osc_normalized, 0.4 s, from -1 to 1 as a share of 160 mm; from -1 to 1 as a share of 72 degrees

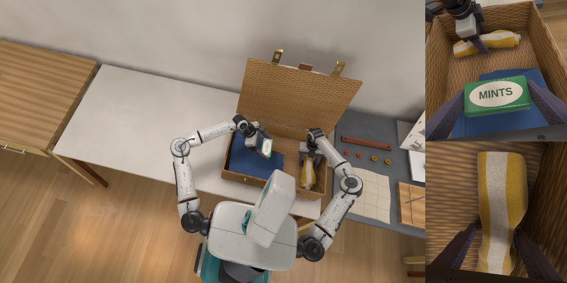R 535 -300 41, -18 -20 -96, -3 -98 21, 74. L 511 -38 179, -2 -66 -75, -100 2 0, 109. Base. Camera -113 155 1412, 43 7 -90, 21 -98 3

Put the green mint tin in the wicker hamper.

[0.000, 0.005, 0.050, 0.014, -0.007, 0.000, -0.15, 0.000, 0.000, 0.000, 0.000, 0.000, 0.000, -0.63, 0.000, 0.000, 0.000]
